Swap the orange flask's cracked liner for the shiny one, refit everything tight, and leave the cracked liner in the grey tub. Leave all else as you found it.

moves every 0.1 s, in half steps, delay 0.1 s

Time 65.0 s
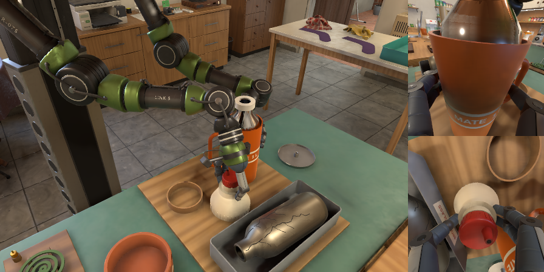C536 R518642385500600500454500589056t500465645i512537647m488538647e424576414 L528629419495519402400500505096t500555645i512442646m488442646e470588498

R497390499
R497368499
R496358500
R496352502
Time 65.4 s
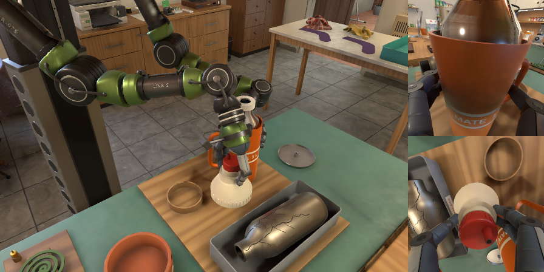C536 R518625385500600500454500589056t500465645i512537647m488538647e424577414 L528629419495519402400500505096t500555645i512442646m488442646e470588498

R497352499
R497352499
R498354501
R501356515500492500500
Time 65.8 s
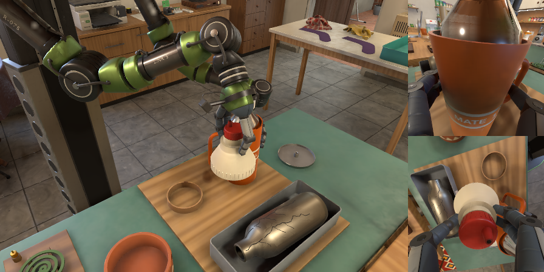C536 R518600385500600500454500589056t500465645i512537647m488538647e428573413 L528629419495519402400500505096t500555645i512442646m488442646e470588498

R507364533500484500500
R518390566500466500500
R527420595501452502500
R534450616501442502500
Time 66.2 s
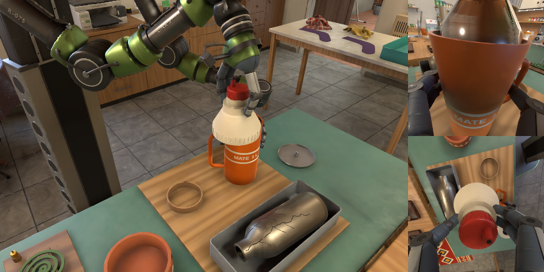C536 R520576392500600500443500582056t500465645i512537647m488538647e437564416 L528629419495519402400500505096t500555645i512442646m488442646e470588498

R535470622500438500500
R532490613500436500500
R528512597502436499500
R516546562502440499500
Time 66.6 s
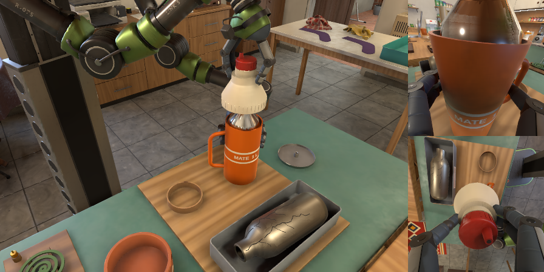C536 R527571412499600499417500556056t500465645i512537647m488538647e439562423 L528629419495519402400500505096t500555645i512442646m488442646e470588498

R507574530502446499500
R499582510502456499500
R497566499502466499500
R496540500501480497500
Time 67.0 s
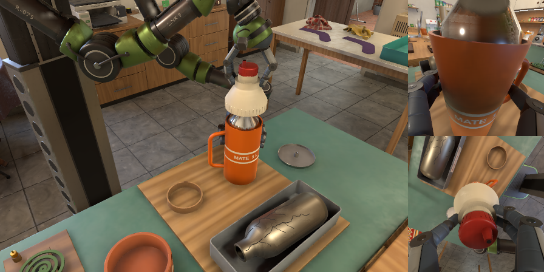C536 R528581418499600500405499531056t500465645i512537647m488538647e436566423 L528629419495519402400500505096t500555645i512442646m488442646e470588498

hold
R496504500
hold
hold
